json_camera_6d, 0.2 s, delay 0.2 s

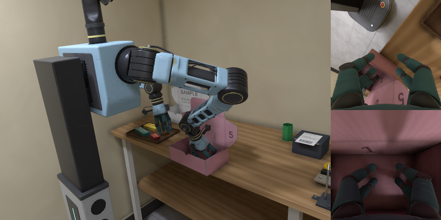R 185 212 1188, 40 74 54, 66 17 -73, 40, tips 19 -28 131, 19 28 131, -19 28 131, -19 -28 131. L 0 99 1294, 27 96 10, 22 -16 96, 47, tips 19 31 132, 19 -32 132, -19 -31 131, -19 31 131. Base. Camera 1410, -10 -95 -31
{"right": {"position": [0.185, 0.212, 1.188], "rotation": [0.632, -0.650, 0.422, 0.662, 0.170, -0.730], "gripper": 0.040, "thumb": [0.019, -0.028, 0.131], "index": [0.019, 0.028, 0.131], "middle": [-0.019, 0.028, 0.131], "ring": [-0.019, -0.028, 0.131]}, "left": {"position": [0.000, 0.099, 1.294], "rotation": [-0.939, 0.235, 0.252, 0.218, -0.161, 0.963], "gripper": 0.047, "thumb": [0.019, 0.031, 0.132], "index": [0.019, -0.032, 0.132], "middle": [-0.019, -0.031, 0.131], "ring": [-0.019, 0.031, 0.131]}, "base": [0.000, 0.000, 0.000]}

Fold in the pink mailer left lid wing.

{"right": {"position": [0.187, 0.223, 1.190], "rotation": [0.631, -0.652, 0.421, 0.662, 0.169, -0.730], "gripper": 0.040, "thumb": [0.019, -0.028, 0.131], "index": [0.019, 0.028, 0.131], "middle": [-0.019, 0.029, 0.133], "ring": [-0.019, -0.031, 0.133]}, "left": {"position": [0.030, 0.081, 1.343], "rotation": [-0.821, 0.403, 0.405, 0.382, -0.141, 0.913], "gripper": 0.046, "thumb": [0.019, 0.031, 0.132], "index": [0.019, -0.031, 0.132], "middle": [-0.019, -0.031, 0.131], "ring": [-0.019, 0.031, 0.131]}, "base": [0.000, 0.000, 0.000]}
